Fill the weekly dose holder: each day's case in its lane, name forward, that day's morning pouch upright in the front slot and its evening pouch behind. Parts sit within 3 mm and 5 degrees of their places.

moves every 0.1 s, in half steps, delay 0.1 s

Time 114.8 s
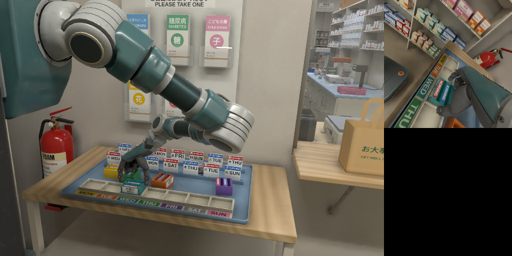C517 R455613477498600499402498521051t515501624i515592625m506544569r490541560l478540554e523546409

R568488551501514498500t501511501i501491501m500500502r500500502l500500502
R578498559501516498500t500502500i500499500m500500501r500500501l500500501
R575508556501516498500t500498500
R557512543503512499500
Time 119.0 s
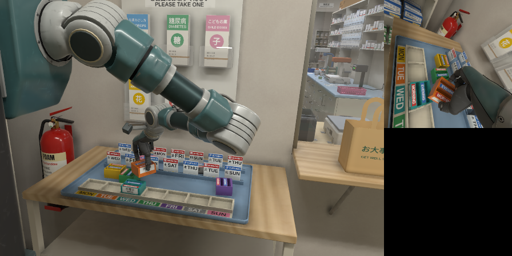C517 R457604487504600503446500584035t515512624i515580625m506545563r490543556l478542551e521551403

R451500484502544494500
R446502484503548493500e435566502
R442504485503552493500e419570506
R438506483503556493500e404570507
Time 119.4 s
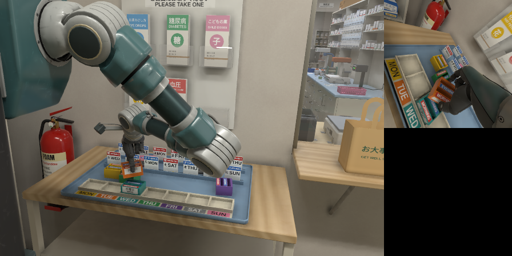C517 R448604484508600502472500596035t515512624i515580625m506545563r490543556l478542551e512561403

R441512482501554492500
R448516485500546494500
R462520488500534496500
R476520491500522496500
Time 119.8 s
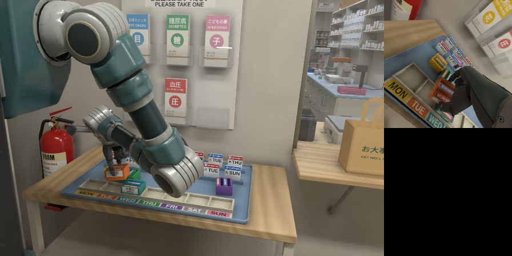C517 R436607481512599499513500599035t515512624i515580625m506545563r490543556l478542551e488576404

R487512495
R494504498
hold
hold
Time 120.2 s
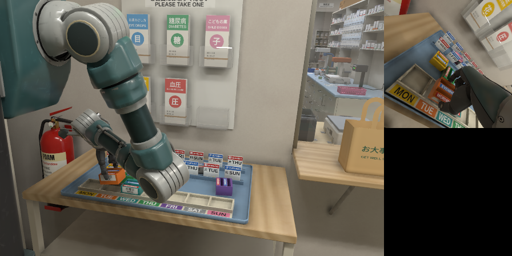C517 R434610480514599498520500598035t515512624i515580625m506545563r490543556l478542551e485577404

hold
hold
R499500497
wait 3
R499518504500502500500
